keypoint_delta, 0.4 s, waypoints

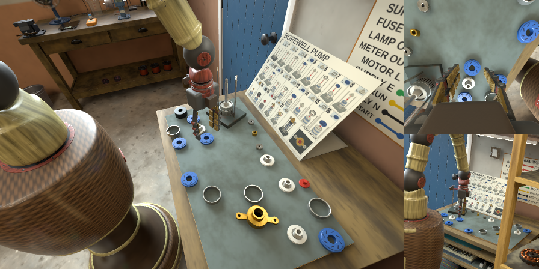R -23 489 494, 0 100 0, -77 0 -64, 65. Base. Camera 555, -5 72 69, 100 8 0

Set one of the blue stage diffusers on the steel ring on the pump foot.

R499532499501500500502501498
